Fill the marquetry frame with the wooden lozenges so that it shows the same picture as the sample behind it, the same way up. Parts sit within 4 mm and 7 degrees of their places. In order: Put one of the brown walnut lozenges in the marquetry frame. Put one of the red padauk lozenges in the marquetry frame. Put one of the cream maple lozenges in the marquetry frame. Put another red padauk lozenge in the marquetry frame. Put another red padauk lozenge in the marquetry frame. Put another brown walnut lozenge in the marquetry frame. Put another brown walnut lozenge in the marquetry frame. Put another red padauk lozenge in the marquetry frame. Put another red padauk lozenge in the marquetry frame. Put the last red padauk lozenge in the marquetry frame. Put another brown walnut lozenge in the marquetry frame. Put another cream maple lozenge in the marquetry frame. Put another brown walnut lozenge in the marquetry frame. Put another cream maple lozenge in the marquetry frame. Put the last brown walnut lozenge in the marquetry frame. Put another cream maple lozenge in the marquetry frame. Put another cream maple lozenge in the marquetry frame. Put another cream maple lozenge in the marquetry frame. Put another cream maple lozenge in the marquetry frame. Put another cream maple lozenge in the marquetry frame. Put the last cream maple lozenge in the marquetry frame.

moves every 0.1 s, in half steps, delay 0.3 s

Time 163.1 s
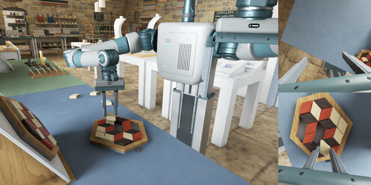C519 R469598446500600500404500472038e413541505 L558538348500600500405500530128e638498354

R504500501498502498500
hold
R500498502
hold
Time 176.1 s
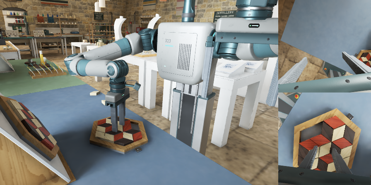C519 R480607432500600500460500408053e420546491 L558538349500600500405500530128e638498354

R497478507
R491460516
R467450542498496500500
R444456575500492500500
R426470600500488500500
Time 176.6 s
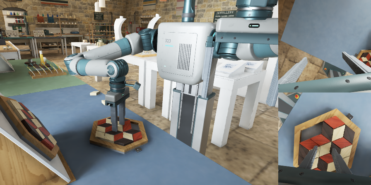C519 R480605432500600500461500408053e419546491 L558538348500600500405500530128e638498354

R420482611500486500500
R421492617500486500500
R423496619502486500500
R425496620502486500500
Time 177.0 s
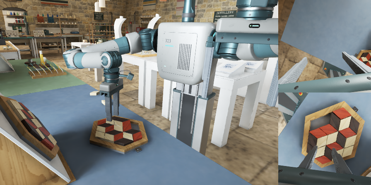C519 R471599444500600500465500406053e414541502 L558538349500600500405500530128e638498354

R428498622502486500500
R432498623502486500500e502464666
R434500625500486500500
R439498626500486500500
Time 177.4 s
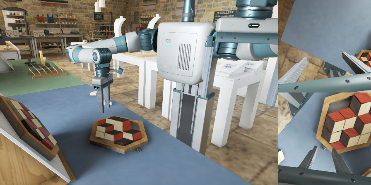C519 R458598463500600500472500404053e408537528 L558538349500600500405500530128e638498354

R439500628500488500500
R443498630502488500500
R445498631502488500500
R450498632500486502500
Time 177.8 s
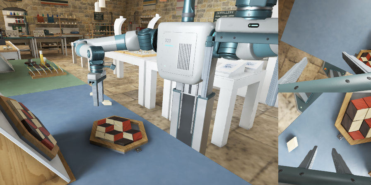C519 R448598480500600499479499402053e410531557 L558538349500600500405500530128e638498354

R452498634500486502500
R456498633500486502500
R458498635502486500500
R463498636502486500500e601438613
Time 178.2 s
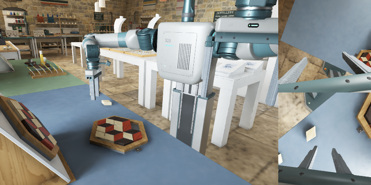C519 R439598501501600500487500401053e420523584 L558538349500600500405500530128e638498354

R465498636500486500500e607438601
R469502637500488500500e609444593
R471506637500488502500e607446579
R476514632500486502500e598452564
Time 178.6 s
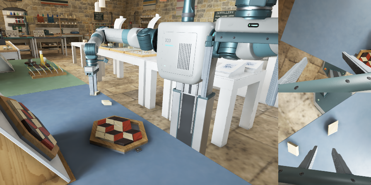C519 R431598526500600500496500400053e435512606 L558538349500600500405500530128e638498354

R480520619500486502500e581460547
R486528596500488500500
R490532569502490500500
R495524541
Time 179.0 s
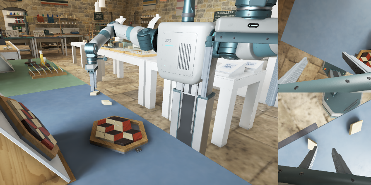C519 R426600548500600499503499400053e454503621 L558538349500600500405500530128e638498354

hold
hold
R502500502500500502500
hold
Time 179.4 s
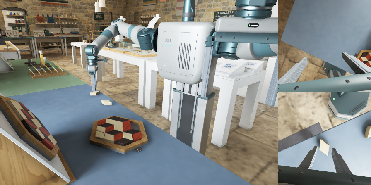C519 R424605559501600500509500400053e461499625 L558538349500600500405500530128e638498354

hold
hold
R504516499
R506530497500502500500
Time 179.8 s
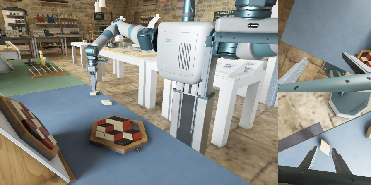C519 R424605560500600500509500400053e461499625 L558538349500600500405500530128e638498354

R506532497
R504520499
R502508502
hold
hold
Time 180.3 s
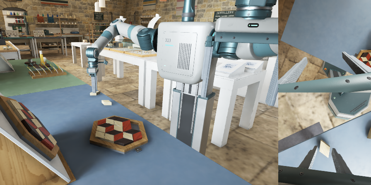C519 R424608559500600500509500400053e459500624 L558538349500600500405500530128e638498354

R502500502500500500482
hold
hold
hold
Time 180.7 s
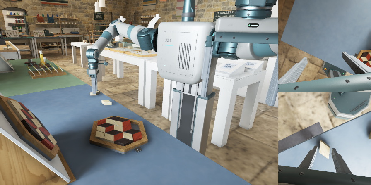C519 R424610559500600500508500400053e459500624 L558538349500600500405500530128e638498354

R502496500
R502476500
R503454491500502500500
R504434463500512500500e500504502
R508430426498524500500
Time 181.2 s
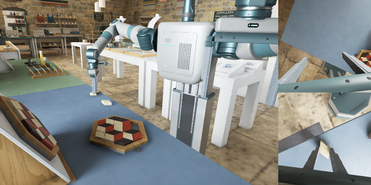C519 R424610559500600500508500400038e459500624 L558538349500600500405500530128e638498354

R510442393500534500500
R515462374500538500500
R519482365500538500500
R525492362500538500500
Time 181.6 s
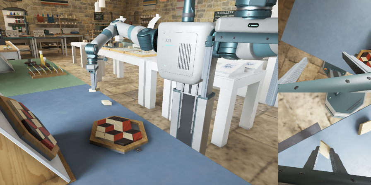C519 R425601554500600500503500400038e459500624 L558538349500600500405500530128e638498354

R531496363498538500500
R537496364498540500500
R542498365498540500500
R548498366498540500500
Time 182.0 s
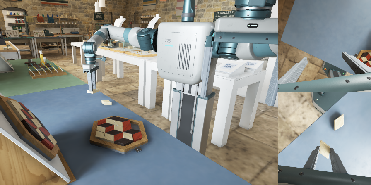C519 R428597530500600501478501402038e443508613 L558538349500600500405500530128e638498354

R552498367500540500500e408564352
R559498370498540500500e419556346
R563498373498538500500
R570498376498538500500
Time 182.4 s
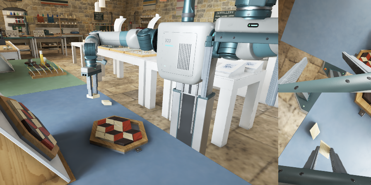C519 R434597508500600500457500410038e425519594 L558538349500600500405500530128e638498354

R575498380498538498500
R579498383500540498500
R586498386500540500500e475540320
R591498389500540500500
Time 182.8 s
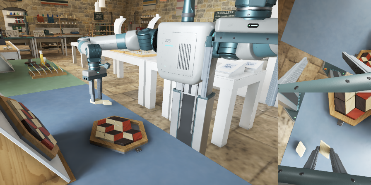C519 R445597487500600500438500421038e413528568 L558538349500600500405500530128e638498354

R595498394498538500500
R598498398498538500500
R603498403498540500500
R606500407498540500500
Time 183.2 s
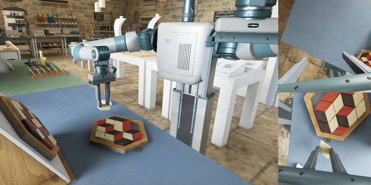C519 R458597467500600500422500437038e408535539 L558538349500600500405500530128e638498354

R611500412498540500500e545510336
R613504416498540498500e550490343
R608508423500538498500
R602512432500538498500
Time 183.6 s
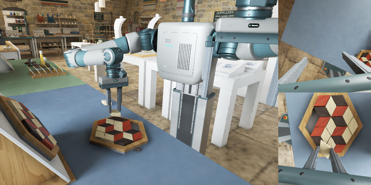C519 R475597451500600500410500456038e412541510 L558538349500600500405500530128e638498354

R585518449500534500500
R565522464498528500500
R537518481498518500500
R519510493
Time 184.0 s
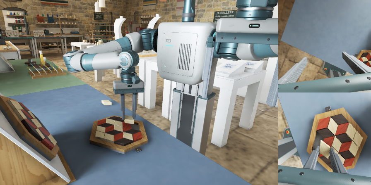C519 R493599438500600501403500477038e421541485 L558538348500600500405500530128e638498354

hold
hold
hold
R498504502
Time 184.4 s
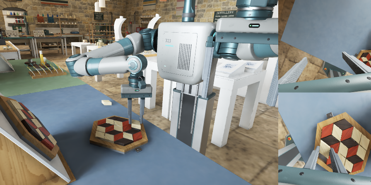C519 R499601434500600500401500487038e427545477 L558538349500600500405500530128e638498354

R499510504
R499518504
R499522504
R501524504
R500522502
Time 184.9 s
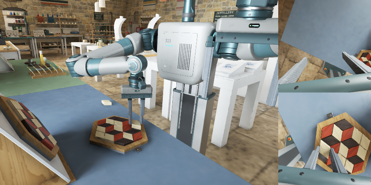C519 R499602434500600500401500487038e427546477 L558538348500600500405500530128e638498354

R500514502
R498506502500500500515
hold
hold
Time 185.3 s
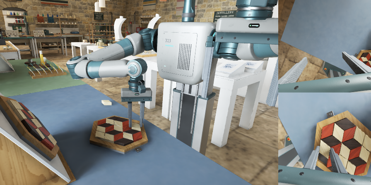C519 R499606435500600500401500487038e427548478 L558538348500600500405500530128e638498354

hold
hold
hold
R500486502
R500472502
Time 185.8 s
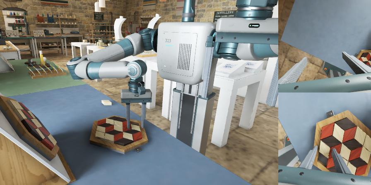C519 R499607434500600500401500487053e427549478 L558538348500600500405500530128e638498354

R500454502
R501444504e491446485
R501444504e489434486
R500454502e488432488
R500470502
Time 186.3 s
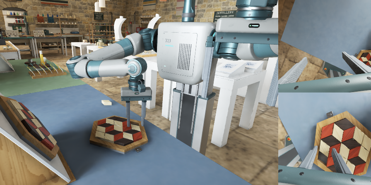C519 R499604434500600500401500487053e427547477 L558538348500600500405500530128e638498354

hold
hold
hold
hold
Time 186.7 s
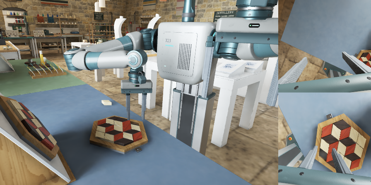C519 R499596434500600500401500487053e425537475 L558538348500600500405500530128e638498354

B498500495
B494500481
B488501463
B483502449
B481502444
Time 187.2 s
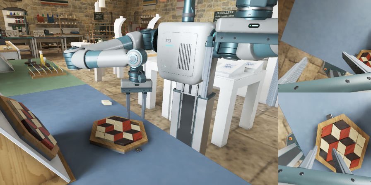C519 R499595435500600500401500488053e425536476 L558538349500600500405500531128e638498354

B483501449
B487501463
B494501482
hold
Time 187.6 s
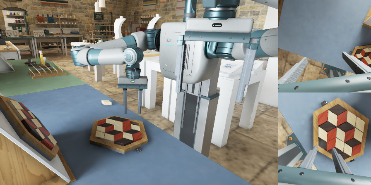C519 R495595447500600500400500499053e427536500 L544538355500600500409500541128e622498350

hold
hold
hold
hold
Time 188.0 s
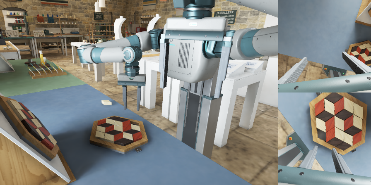C519 R494595457500600500400500508053e430536511 L534538361500600500413500549128e613498349

hold
hold
hold
hold
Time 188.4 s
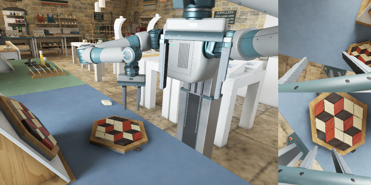C519 R494595457500600500400500508053e429536511 L534538361500600500413500549128e613498349

hold
R489498520500494500500
R475498541500488500500
R455498569500478500500
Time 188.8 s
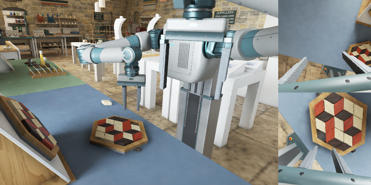C519 R494595457500600500400500508053e429536511 L534538360500600500413500549128e613498349

R439500592498472500500
R429500606500470500500
R426502612500468500500
R426504612500468500500
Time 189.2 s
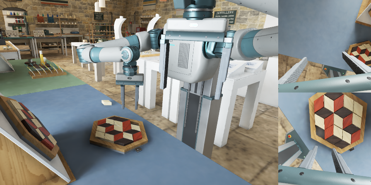C519 R490595461500600500400500502053e427535518 L534538360500600500413500549128e613498349

R426506614500468500500e491482670
R426510612502468500500e499480673
R426512612502468500500e513480668
R426516612502468500500e525482666
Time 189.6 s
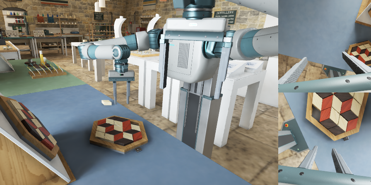C519 R478596479500600499401500484053e422534542 L534538361500600500413500549128e613498349

R428520612500468500500e537482666
R431526607500468500500
R437528596500468502500
R446530578500472502500
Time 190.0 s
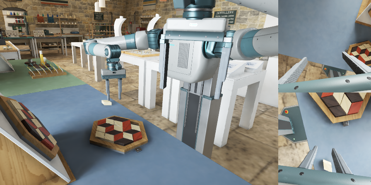C519 R467597494500600500405500468053e423531571 L534538361500600500413500549128e613498349

R460528560500476502500
R476520537
hold
hold
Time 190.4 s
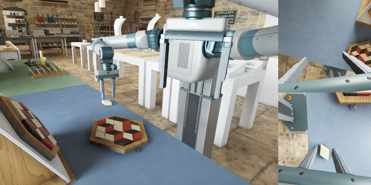C519 R455602513500600500413500450053e431528594 L534538361500600500413500549128e613498349

hold
R502498502
hold
hold
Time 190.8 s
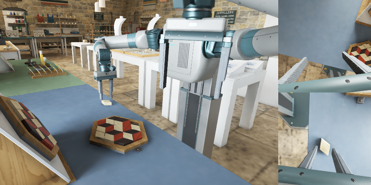C519 R452605517500600499417500445053e433528600 L534538361500600500413500549128e613498349

hold
R502498500
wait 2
R504516497
R503532495500502500500
R503534495
R502522498500502500500
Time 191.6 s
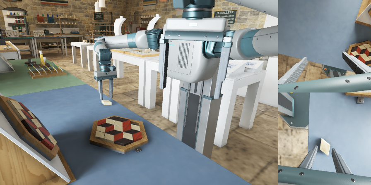C519 R452605517500600500417500445053e433528600 L534538361500600500413500549128e613498349

R502508500500502500500
R502502502
hold
R500500502500500500482
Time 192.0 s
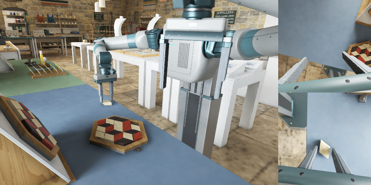C519 R452610516500600500416500445053e433531599 L534538361500600500413500549128e613498349

hold
hold
hold
R502494500
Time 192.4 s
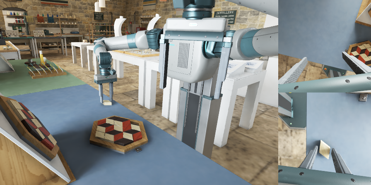C519 R452610516500600500416500446038e433531599 L534538361500600500413500549128e613498349

R502476500
R507454493
R523434468500506500500
R544428438500514500500e459482414
R561442408500518500500
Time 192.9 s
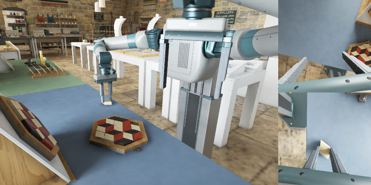C519 R452608516500600500416500446038e433531598 L534538361500600500413500549128e613498349

R572462390500520500500
R579480381500520500500
R581490381500520500500
R581496381500520500500e482522314
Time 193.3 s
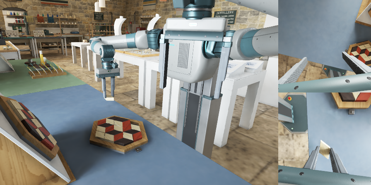C519 R459598506500600500412500452038e428528588 L534538361500600500413500549128e613498349

R583498380500520500500e493518319
R581498381498520500500
R581498379498520500500
R581500379498520500500
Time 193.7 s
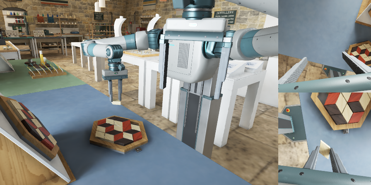C519 R472597486500600501407500463038e422532558 L534538361500600500413500549128e613498349

R581504381498520498500
R576508387498520500500
R571512396498520500500
R557520417498518500500e543516405
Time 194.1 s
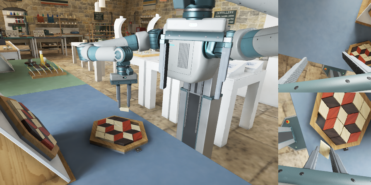C519 R485597466500600501404500474038e424535528 L534538360500600500413500549128e613498349

R544524438498516500500
R524518465
hold
R504502497
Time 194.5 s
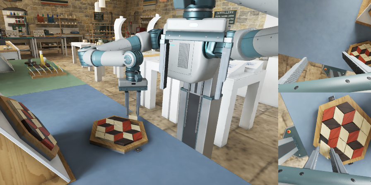C519 R496599449500600501401500485038e432538506 L534538360500600500413500549128e613498349

hold
hold
hold
hold
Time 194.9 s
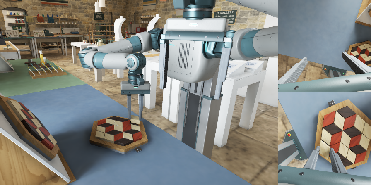C519 R498601445500600500401500488038e435539501 L534538360500600500413500549128e613498349

hold
R499498504
hold
R499498504
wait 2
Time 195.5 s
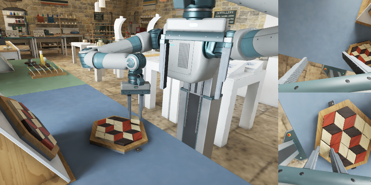C519 R498601445500600500401500488038e435539501 L534538360500600500413500549128e613498349

R500504502
R500508500500498500500
R500518502
R500522502
R500524502
R500522502
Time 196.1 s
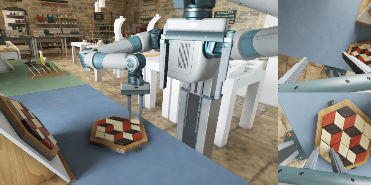C519 R498602446500600500401500487038e435540502 L534538360500600500413500549128e613498349

hold
R501508504498500498515
hold
hold
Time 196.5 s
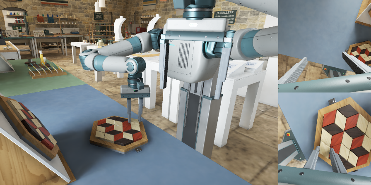C519 R498606445500600500401500487038e435542502 L534538360500600500413500549128e613498349

R500498502500500500500
hold
hold
hold
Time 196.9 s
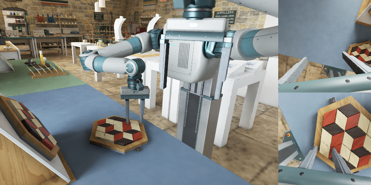C519 R498607446500600500401500487053e435543503 L534538360500600500413500549128e613498349

hold
R501476504
R500452502
R500414500
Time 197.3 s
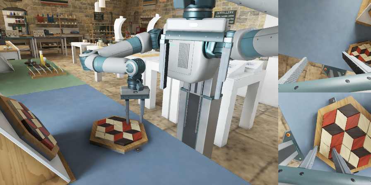C519 R498607445500600500401500487053e435543503 L534538360500600500413500549128e613498349

R498388498500500500540
R491370493500500500540
R484368489500500500540e492392487
R469374475500500500539e491378493 Le496504499
